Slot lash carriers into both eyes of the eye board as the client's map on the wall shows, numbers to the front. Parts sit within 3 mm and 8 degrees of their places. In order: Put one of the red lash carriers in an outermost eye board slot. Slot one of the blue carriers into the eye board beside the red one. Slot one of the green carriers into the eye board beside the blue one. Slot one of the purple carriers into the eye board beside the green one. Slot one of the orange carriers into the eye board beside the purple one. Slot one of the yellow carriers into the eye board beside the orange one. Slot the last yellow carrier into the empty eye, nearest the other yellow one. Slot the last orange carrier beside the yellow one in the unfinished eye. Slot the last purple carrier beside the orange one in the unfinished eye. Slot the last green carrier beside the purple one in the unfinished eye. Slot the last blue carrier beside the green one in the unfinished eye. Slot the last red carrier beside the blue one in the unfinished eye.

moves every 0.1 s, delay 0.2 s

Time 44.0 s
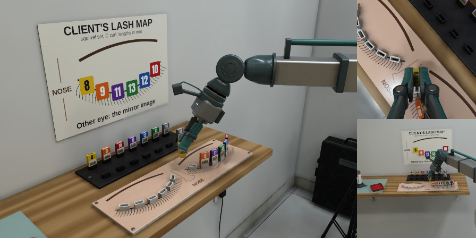C522 R506597442449585491483500599008e560549442

R506506501
hold
hold
hold
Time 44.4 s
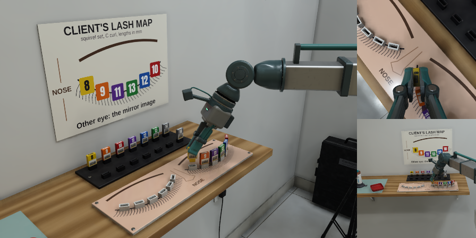C522 R509600442449586491483500599008e563551442

R500505500
R501509500
R500511500
R500512500
R500512500
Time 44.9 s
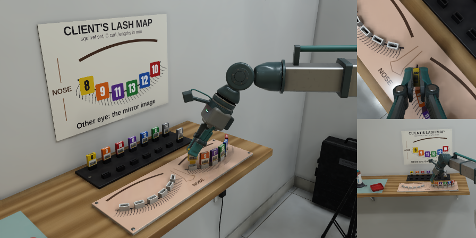C522 R510602442449586491483500599008e563553442

R500511500
R500507500
hold
hold
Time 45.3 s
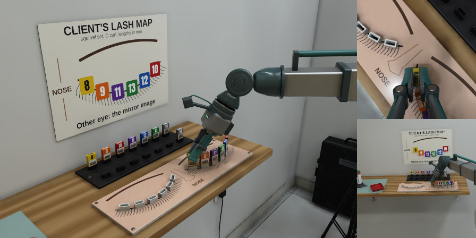C522 R510606442449586491483500599008e563556442

R500503500
R500504500
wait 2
R500503500
R500503500500500499515
hold
R500502500
hold
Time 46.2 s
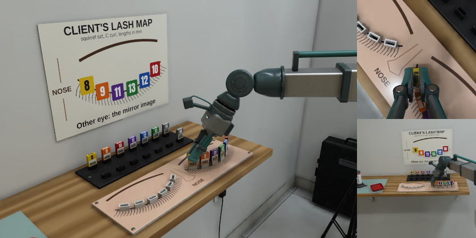C522 R510606442449586491483500599011e563556442

R500498500
R500491500
R498482500
R487474500
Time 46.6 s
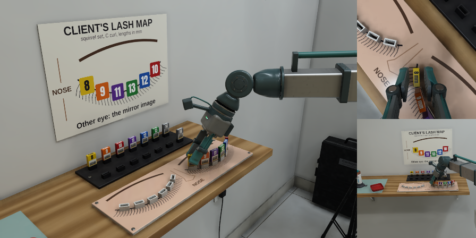C522 R510606442449586491483500599023e563555442

R473472501
R456476502500498500500
R445481503500495500500
R438487503500489501500
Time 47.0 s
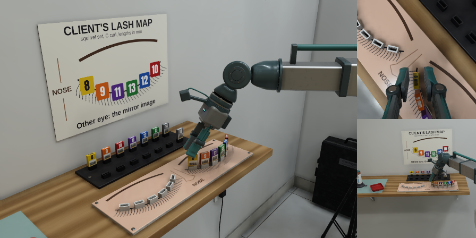C522 R505599443449586491483500599023e556549443

R435492502500484501500
R434496502500480501500
R433498503499479501500
R433499503499478501500
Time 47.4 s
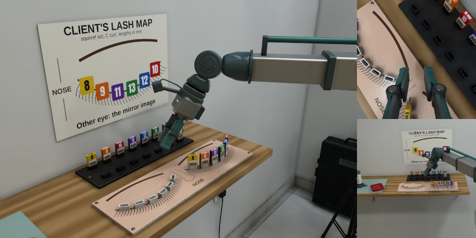C522 R485594443451586485471500596023e535546447

R434501503499478501500
R434503503499477501500
R435505502500478501500
R441507502500480501500
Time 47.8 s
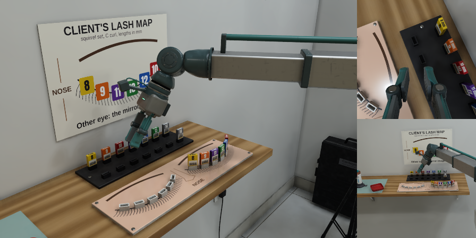C522 R464594444455585473449500586023e511546455

R449508502500483501500
R461509502500487501500
R472509501499490500500
R484507500
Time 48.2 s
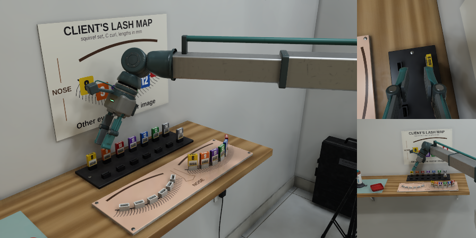C522 R446596445461585464432500573023e490548460

R492504500500497500500
hold
hold
R500500500
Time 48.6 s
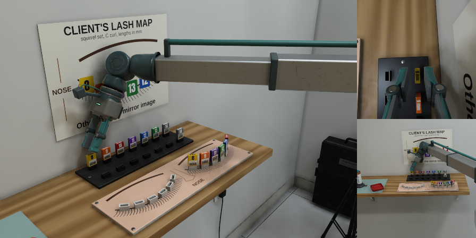C522 R440599445464585461427500568023e485550461

hold
R500502500
R500510500
R500518500
R500521500
R500518500
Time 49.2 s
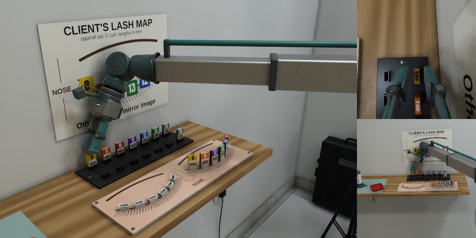C522 R440600445464585461427500568023e485552461

hold
R500506500
hold
R500501500500500500477
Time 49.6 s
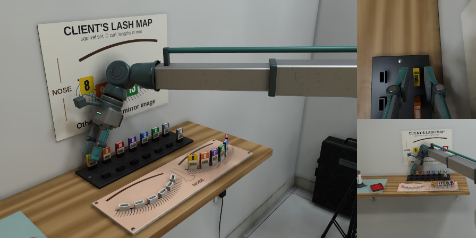C522 R440605445464585461427500568023e485556461

hold
hold
hold
hold
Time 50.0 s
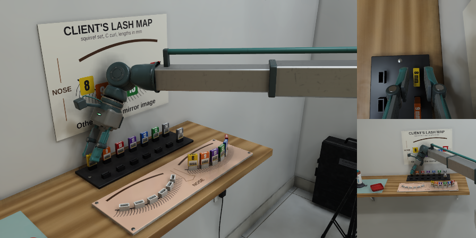C522 R440606445464585461427500568019e485556461

hold
R500498500
R500491500
R502482499500499500500
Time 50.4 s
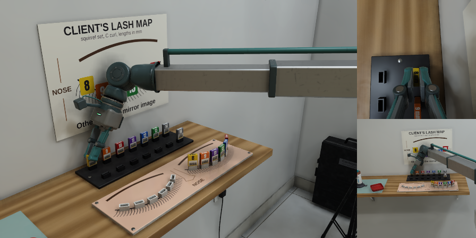C522 R440606445464585461427500568008e485556461

R511475496500496500500
R523472493500491500500
R539476488500484500500
R551481485500479500500
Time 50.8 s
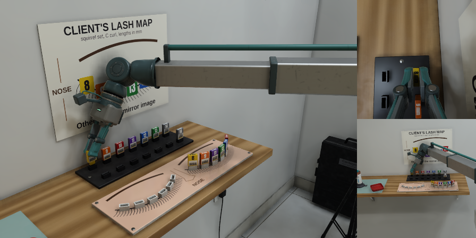C522 R442600444465585460425500566008e487551461

R559488482500475500500
R563493481499474500500
R564497480499473499500
R564501481500473499500
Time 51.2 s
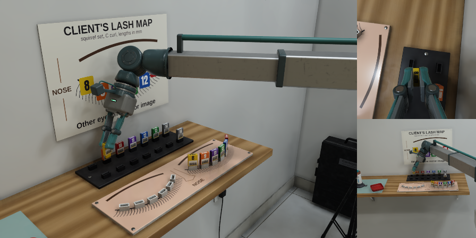C522 R457594439474585454412499548008e498546460

R564504481500474499500
R563507481500476500500
R557510483500483500500
R549512486
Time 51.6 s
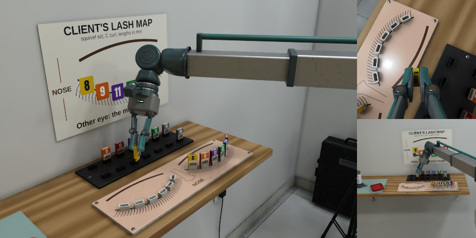C522 R478595433489585448402500521008e510547457

R536514490
R525514494
R514510497
hold
